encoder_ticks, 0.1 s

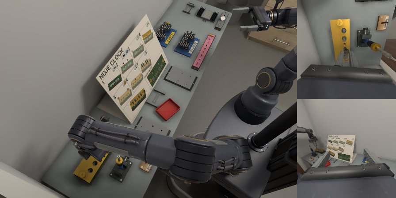R joints 41 -11 -20 125 68 89 52, 326 -315 1111, 76 65 -7, 64 -76 -5, 110. L joints 42 26 21 77 -28 72 -104, 457 481 934, 0 -1 -100, -100 -4 0, 17. Torso joints 454. Camera 183 595 1759, 27 -44 -86, -80 -60 5
2515,1918,1816,3473,2819,3061,2635,110,2524,2347,2282,2925,1725,2866,862,17,454

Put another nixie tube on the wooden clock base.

2515,1918,1816,3473,2819,3061,2635,110,2528,2385,2259,2911,1720,2834,908,0,454
